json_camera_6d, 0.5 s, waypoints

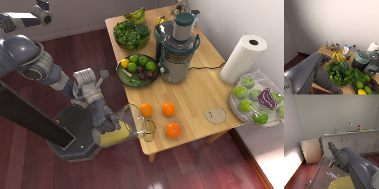R -77 124 583, 72 58 38, -14 65 -75, 0, tips 65 96 79, 22 44 63, 5 47 60, -12 44 57, -29 47 65. L -305 -624 908, 55 76 36, -68 65 -34, 96, tips 15 12 123, 21 -106 124, 4 -106 125, -13 -107 122, -28 -104 102. Camera 824, -4 -53 -85
{"right": {"position": [-0.077, 0.124, 0.583], "rotation": [0.677, -0.488, -0.550, -0.135, 0.653, -0.745], "gripper": 0.000, "thumb": [0.065, 0.096, 0.079], "index": [0.022, 0.044, 0.063], "middle": [0.005, 0.047, 0.060], "ring": [-0.012, 0.044, 0.057], "little": [-0.029, 0.047, 0.065]}, "left": {"position": [-0.305, -0.624, 0.908], "rotation": [0.487, 0.060, -0.871, -0.679, 0.653, -0.335], "gripper": 0.096, "thumb": [0.015, 0.012, 0.123], "index": [0.021, -0.106, 0.124], "middle": [0.004, -0.106, 0.125], "ring": [-0.013, -0.107, 0.122], "little": [-0.028, -0.104, 0.102]}}

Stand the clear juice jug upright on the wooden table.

{"right": {"position": [-0.078, 0.123, 0.582], "rotation": [0.684, -0.484, -0.546, -0.133, 0.654, -0.745], "gripper": 0.000, "thumb": [0.064, 0.096, 0.080], "index": [0.022, 0.045, 0.061], "middle": [0.005, 0.048, 0.057], "ring": [-0.013, 0.046, 0.054], "little": [-0.029, 0.047, 0.064]}, "left": {"position": [-0.305, -0.624, 0.908], "rotation": [0.488, 0.060, -0.871, -0.680, 0.652, -0.335], "gripper": 0.096, "thumb": [0.015, 0.012, 0.123], "index": [0.021, -0.106, 0.124], "middle": [0.004, -0.106, 0.125], "ring": [-0.013, -0.107, 0.122], "little": [-0.028, -0.104, 0.102]}}
